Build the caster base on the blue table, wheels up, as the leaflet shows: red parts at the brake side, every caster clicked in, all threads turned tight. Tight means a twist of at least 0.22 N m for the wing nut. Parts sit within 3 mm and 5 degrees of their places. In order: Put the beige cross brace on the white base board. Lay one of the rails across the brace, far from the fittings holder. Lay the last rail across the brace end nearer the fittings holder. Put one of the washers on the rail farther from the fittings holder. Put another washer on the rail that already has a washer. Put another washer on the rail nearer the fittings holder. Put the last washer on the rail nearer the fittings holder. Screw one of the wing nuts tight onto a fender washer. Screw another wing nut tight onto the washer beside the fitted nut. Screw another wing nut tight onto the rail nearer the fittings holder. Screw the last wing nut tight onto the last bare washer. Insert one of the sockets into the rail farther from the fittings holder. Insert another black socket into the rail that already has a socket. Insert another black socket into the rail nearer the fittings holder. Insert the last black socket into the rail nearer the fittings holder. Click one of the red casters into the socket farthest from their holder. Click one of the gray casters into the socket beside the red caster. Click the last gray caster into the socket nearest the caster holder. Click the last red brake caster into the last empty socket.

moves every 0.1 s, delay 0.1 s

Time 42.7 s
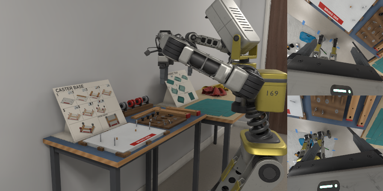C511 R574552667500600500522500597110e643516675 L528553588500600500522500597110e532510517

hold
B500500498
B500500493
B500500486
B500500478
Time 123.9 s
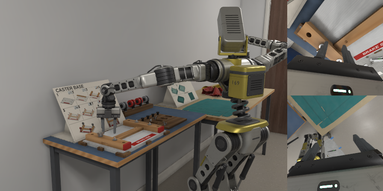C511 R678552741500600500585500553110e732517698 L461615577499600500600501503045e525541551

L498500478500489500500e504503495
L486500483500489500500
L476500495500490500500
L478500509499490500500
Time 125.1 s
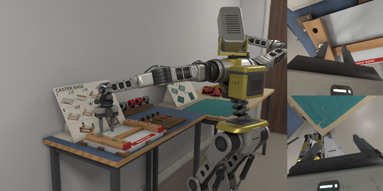C511 R678552741500600500585500553110e732517698 L458615582500600500588500547045e522542554

L508500479500490499500
L495500479500489499500
L481500485500489500500
L477501497499490500500
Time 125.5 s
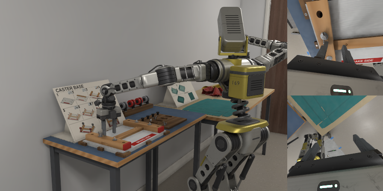C511 R678552741500600500585500553110e732517698 L461615575500600501581500558044e525541551

L479501508499491500500
L484501507500495500500
L489502499
L495502496500500501500
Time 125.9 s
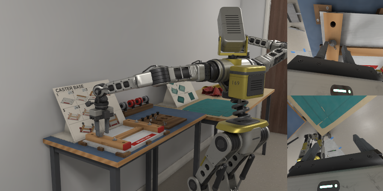C511 R678553741500600500585500553110e732517698 L452616574501600500572499570045e519542558

hold
hold
hold
L499500500500500500460
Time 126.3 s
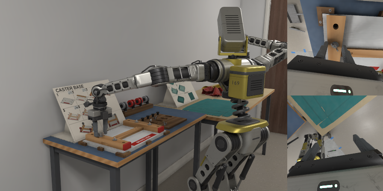C511 R678552741500600500585500553110e732517698 L450616573500600500572500570045e518542559

L500500500500500500460
L500500500500500500460
L500500500500500500487
L500500500500502500500
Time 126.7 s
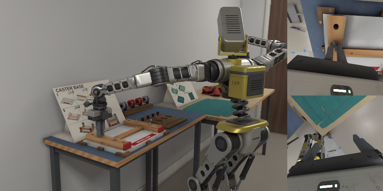C511 R678552741500600500585500553110e732517698 L450616573500600500571500570012e518542559

L500500500500508500500
L500500500500516500500
L500500500500528500500
L500500500500538500500
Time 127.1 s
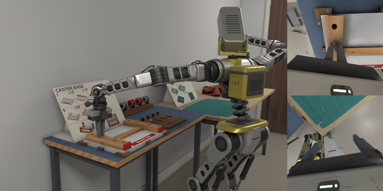C511 R678552741500600500585500553110e732517698 L450616573500600500579500561012e518542559

L500500500500543500500
L500500500500544500500
Re501500500 L500500500500540500500e501504499
L500500500500534500500
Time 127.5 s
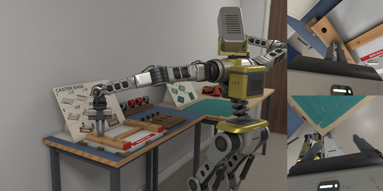C511 R678552741500600500585500553110e732517698 L450616573500600500600500506012e518542559

L500500500500527500500
L500500500500520500500
L500500500500511500500
hold
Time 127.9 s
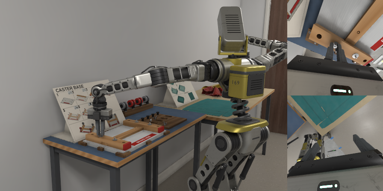C511 R678552741500600500585500553110e732517698 L450616573500600500595500468012e518543559

hold
hold
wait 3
L500500500500502500516
hold
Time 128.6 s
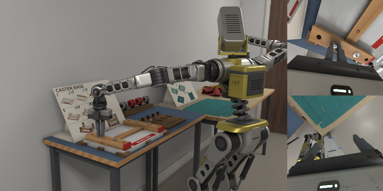C511 R678552741500600500585500553110e732517698 L450616573500600500594500466012e518543559

hold
hold
L500497500
L500488500500499500500
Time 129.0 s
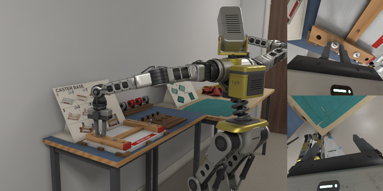C511 R678552741500600500585500553110e732516698 L450616573500600500593500464028e518543559

L501480502500498500500
L507479506500497500500
L514483512500496500500
L525491522500493500500
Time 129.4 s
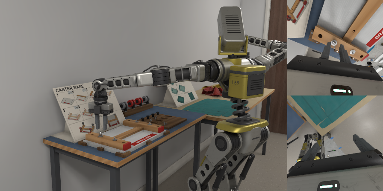C511 R678552741500600500585500553110e732516698 L451609575500600500594500467028e520542557

L535498531500491500500
L542500537500489500500e516500486
L546500540500488500500e514502488
L548500541500487499500e510501492
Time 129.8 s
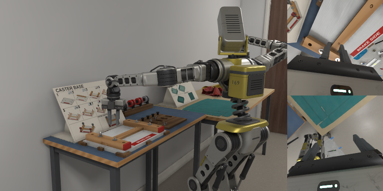C511 R678552741500600500585500553110e732516698 L468607589499600500598501481028e527542550

L548501542500487499500e505500496
L548501543501487499500
L548501542501487499500
L548501542501488499500
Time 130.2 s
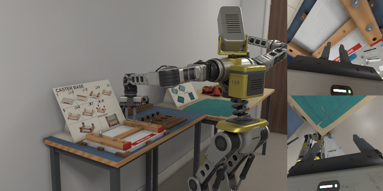C511 R678552741500600500585500553110e733516698 L488607607499600500600501500028e529542548

L547501542500488499500e486502514
L548501542500487499500e480503518
L548502543501487499500e476502525
L547505542501488499500
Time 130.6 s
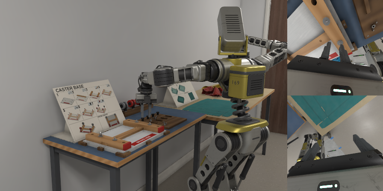C511 R678552741500600500585500553110e732517698 L509607624499600500598501519028e524542553

L546510541500488499500
L544516539500488499500
L540519535500489499500
L530517526501492500500
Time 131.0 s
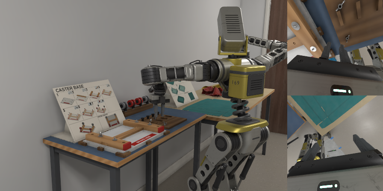C511 R678552741500600500585500553110e732516698 L526611639500600499594501534028e511543570

L519512516501495500500
L509506507
L502502502
L500501500
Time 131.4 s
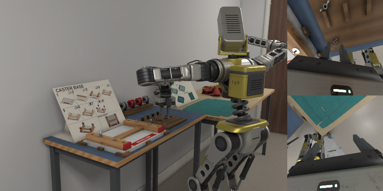C511 R678552741500600500585500553110e732517698 L536616647500600500591500541028e505545584

hold
L500501500
L500506500
L499513500
L499517500e498500504
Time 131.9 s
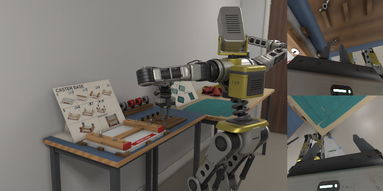C511 R678552741500600500585500553110e732517698 L536618647500600500591500541028e505546584

L500518500
L500514501
L500510500
hold
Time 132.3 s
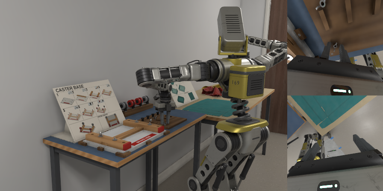C511 R678552741500600500585500553110e732517698 L536625647500600500591500541028e505547586

hold
L501500500500500500472
hold
L500500500
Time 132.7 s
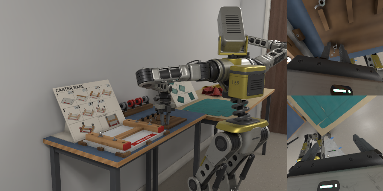C511 R678552741500600500585500553110e732517698 L536626647500600500591500541023e505547586

hold
hold
L500495500
L500489500
L500476500
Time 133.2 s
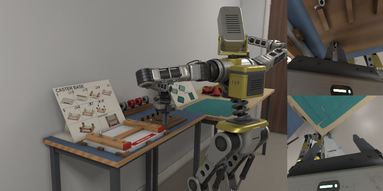C511 R678552741500600500585500553110e732517698 L536625647500600500591500541014e505547586

L500462500
L494460496500499500500
L486470490500497499500
L475483479499495499500
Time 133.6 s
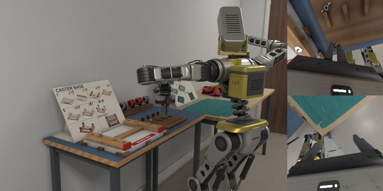C511 R678553741500600500585500553110e732517698 L535611647500600501591500542014e506544581

L465493468499494500500
L460498457500492500500
L460500449500491500500
L460500446500491501500e541499454
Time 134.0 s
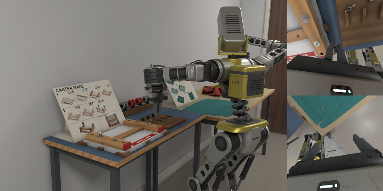C511 R678552741500600500585500553110e732517698 L521607634501600500587499550014e516542562

L460501446499491501500e538501463
L461501446499491500500e536503472
L461500446499491500500
L461500446499491501500
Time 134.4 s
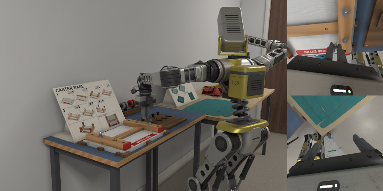C511 R678552741500600500585500553110e732517698 L504607611501600501579499561014e533542545

L460500446499491501500e516499490
L460500445500491500500e511502495
L460500446500491500500e504502498
L461500447499491501500e497501502
